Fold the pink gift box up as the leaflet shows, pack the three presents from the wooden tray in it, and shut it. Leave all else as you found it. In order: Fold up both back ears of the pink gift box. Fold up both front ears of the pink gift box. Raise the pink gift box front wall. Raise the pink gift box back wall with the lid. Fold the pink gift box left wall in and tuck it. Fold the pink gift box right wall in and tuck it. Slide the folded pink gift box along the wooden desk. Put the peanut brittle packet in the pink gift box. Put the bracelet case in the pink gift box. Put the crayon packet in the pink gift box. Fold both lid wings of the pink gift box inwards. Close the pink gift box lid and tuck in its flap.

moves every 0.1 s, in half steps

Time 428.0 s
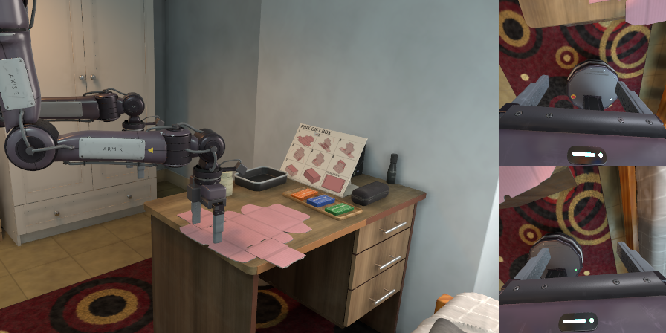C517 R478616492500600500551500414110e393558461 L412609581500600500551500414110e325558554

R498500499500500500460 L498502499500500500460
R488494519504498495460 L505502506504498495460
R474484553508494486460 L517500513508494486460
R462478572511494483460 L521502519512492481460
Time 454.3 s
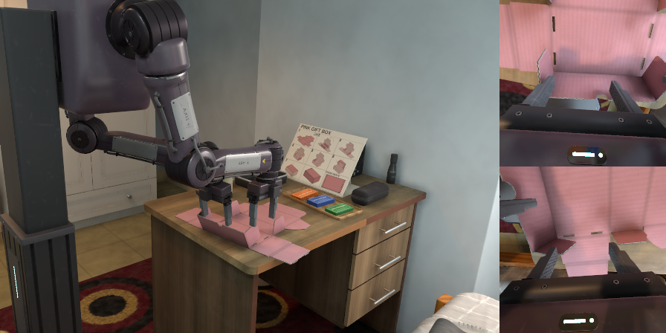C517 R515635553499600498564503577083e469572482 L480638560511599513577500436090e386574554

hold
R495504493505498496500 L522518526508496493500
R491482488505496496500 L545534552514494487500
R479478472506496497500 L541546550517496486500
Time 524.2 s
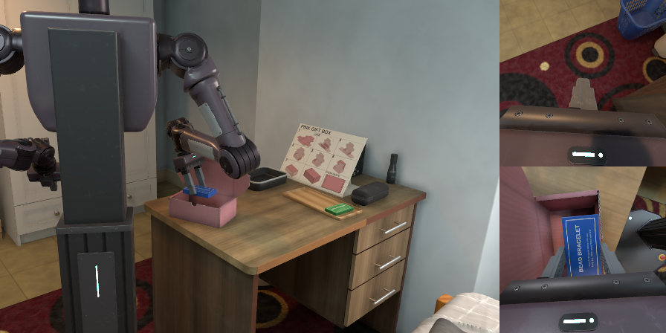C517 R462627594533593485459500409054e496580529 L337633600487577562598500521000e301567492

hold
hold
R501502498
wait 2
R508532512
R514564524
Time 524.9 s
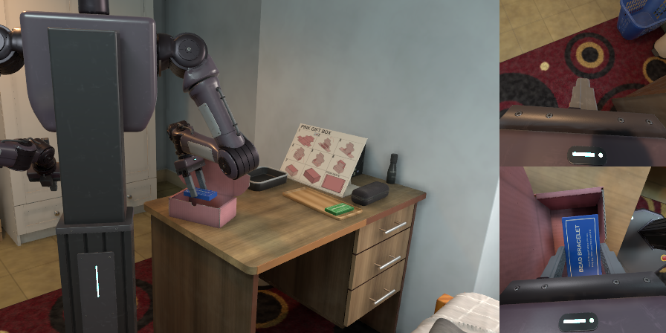C517 R463632596533593485459500409054e495580529 L337633600487577563598500521000e301567492

R509578518
R503576505502500501500
R500554500
R500530497502500501510
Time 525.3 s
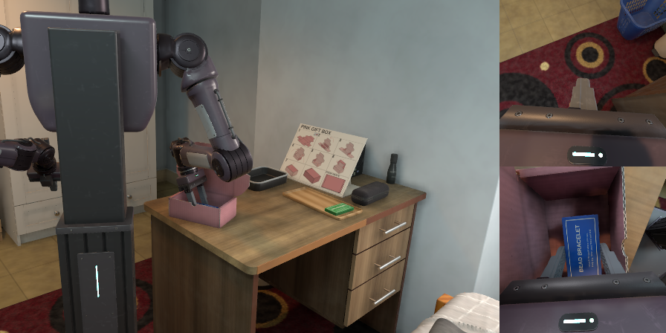C517 R464645598533593485459500409054e491583529 L337633600487577562598500521000e301567492

hold
R501504498
hold
hold
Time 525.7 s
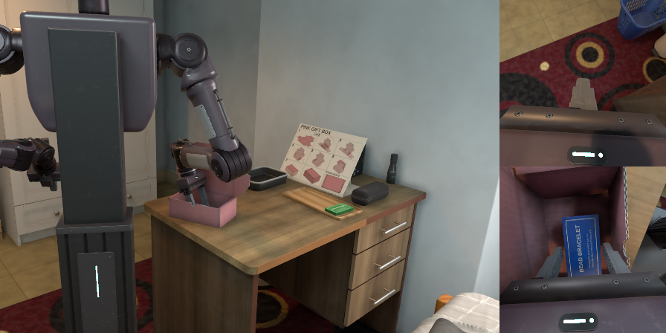C517 R464647597532593485458500409064e491583529 L337633600487577562598500521000e301567492

hold
hold
hold
R500480500
R500458500
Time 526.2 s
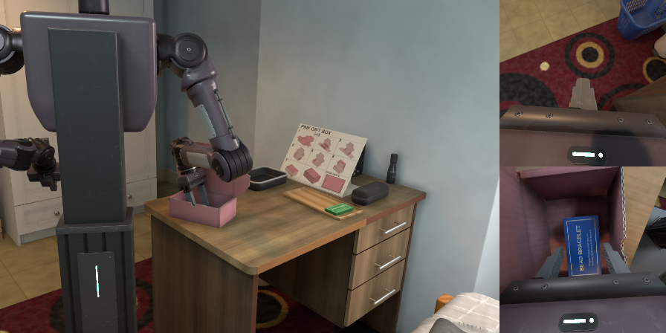C517 R464643598532594485459500409064e491582529 L337633600487577562598500521000e301567492

R501450498
R499446494
R494438485e513494500
R499436473498500499508
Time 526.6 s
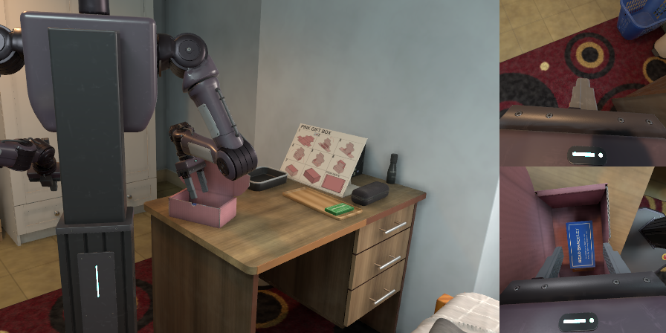C517 R463632596532594485459500409064e494581529 L337633600487577562598500521000e301567492

R534462458
R573492446
R592506441
R594506442
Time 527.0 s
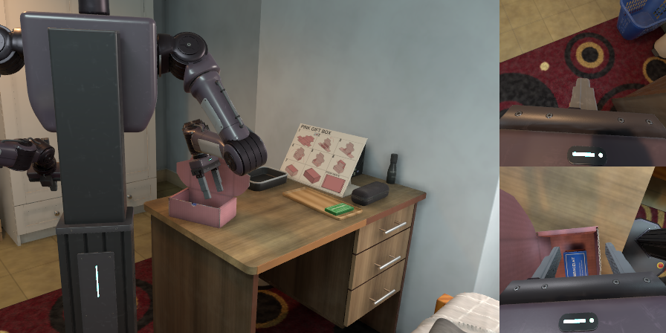C517 R479627584532593485459500409072e500573515 L337633600487577563598500521000e301567492

R596506446500500500500
R596504455
R601498477501500498500
R607492499
